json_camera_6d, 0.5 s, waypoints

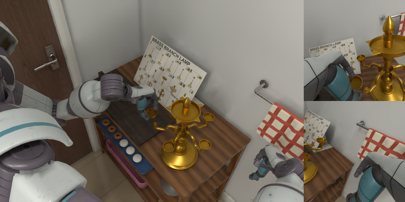R 390 251 984, -23 56 80, 46 -66 59, 34, tips 21 20 153, 21 96 155, 9 54 93. L -5 46 1131, 26 73 63, -57 64 -51, 24, tips 22 -28 153, 22 -89 155, 9 -56 78. Base. Camera 1117, 0 -67 -74
{"right": {"position": [0.390, 0.251, 0.984], "rotation": [-0.858, -0.503, 0.106, 0.460, -0.661, 0.593], "gripper": 0.034, "thumb": [0.021, 0.020, 0.153], "index": [0.021, 0.096, 0.155], "middle": [0.009, 0.054, 0.093]}, "left": {"position": [-0.005, 0.046, 1.131], "rotation": [0.778, 0.229, -0.585, -0.574, 0.639, -0.513], "gripper": 0.024, "thumb": [0.022, -0.028, 0.153], "index": [0.022, -0.089, 0.155], "middle": [0.009, -0.056, 0.078]}, "base": [0.000, 0.000, 0.000]}

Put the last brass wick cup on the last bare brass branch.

{"right": {"position": [0.390, 0.252, 0.984], "rotation": [-0.858, -0.503, 0.106, 0.461, -0.660, 0.593], "gripper": 0.034, "thumb": [0.021, 0.021, 0.153], "index": [0.021, 0.095, 0.155], "middle": [0.009, 0.055, 0.093]}, "left": {"position": [0.009, 0.066, 1.117], "rotation": [0.734, 0.256, -0.629, -0.631, 0.601, -0.491], "gripper": 0.009, "thumb": [0.023, -0.041, 0.150], "index": [0.024, -0.074, 0.152], "middle": [0.009, -0.056, 0.078]}, "base": [0.000, 0.000, 0.000]}
